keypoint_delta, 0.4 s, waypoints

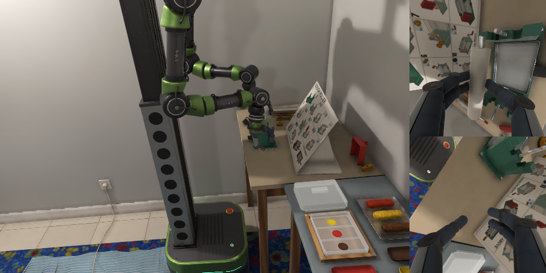R 187 738 1161, 34 91 24, 66 -41 63, 36, tips 0 -27 146, 12 26 146, -12 26 146. L 230 714 1402, 60 80 -2, -80 59 12, 23, tips 0 20 144, 12 -20 146, -12 -20 146. Base. Camera 1659, -6 50 86, 99 12 0

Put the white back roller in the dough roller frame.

R500501501503498501498501494t500501500i500498500m500500500 L491511486509494499487510509t500467482i500528487m500529487 B500500500
